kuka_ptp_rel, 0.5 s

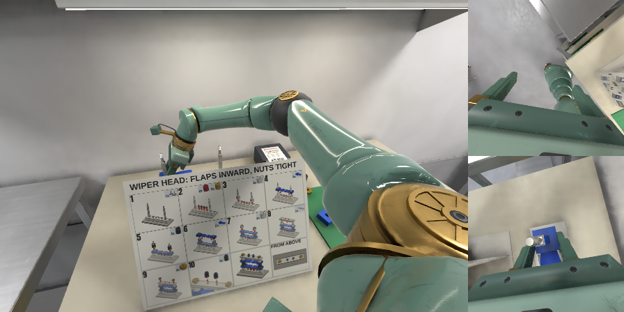R joints 95 47 -110 65 -73 59 -67, 612 -312 121, 28 42 -86, 82 -57 -1, 43. L joints 145 52 -118 98 163 -123 84, 424 304 402, 0 0 -100, 0 -100 0, 110. Torso joints 394. Base. Head -49 35. Camera 105 -66 567, 54 -61 -58, -75 -66 0

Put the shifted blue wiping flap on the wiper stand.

R: PTP_REL {A1 -3.76, A2 -1.20, A3 0.99, A4 -2.51, A5 1.11, A6 -2.11, A7 -1.72}
R: GRIP(33.5)
L: PTP_REL {A1 -0.06, A2 -0.09, A3 0.01, A4 -0.08, A5 -0.01, A6 0.02, A7 -0.02}
